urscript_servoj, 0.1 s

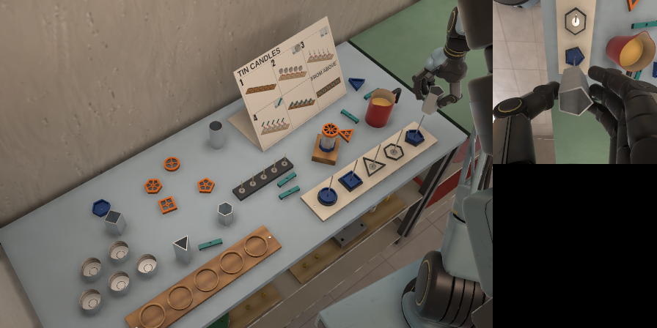R joints 43 40 2 91 -2 48 -48, 612 -478 222, 1 0 -100, 99 15 1, 42, tips 0 -33 176, 30 28 178, 0 33 178, -30 28 178. Torso joints 621. Base. Camera -69 531 1349, 52 -27 -81, -46 -89 0
servoj([0.7421, 0.7037, 0.0391, 1.5954, -0.0299, 0.8375, -0.8434])
rq_move(185)
set_thumb([0.000, -0.033, 0.176])
set_index([0.030, 0.028, 0.178])
set_middle([0.000, 0.033, 0.178])
set_ring([-0.030, 0.028, 0.178])
set_torso([0.621])
set_base([0.000, 0.000, 0.0000])

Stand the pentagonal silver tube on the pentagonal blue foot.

servoj([0.7415, 0.7173, 0.0446, 1.6265, -0.0232, 0.7861, -0.8426])
rq_move(210)
set_thumb([0.000, -0.029, 0.175])
set_middle([0.000, 0.027, 0.177])
set_base([0.000, 0.000, 0.0001])
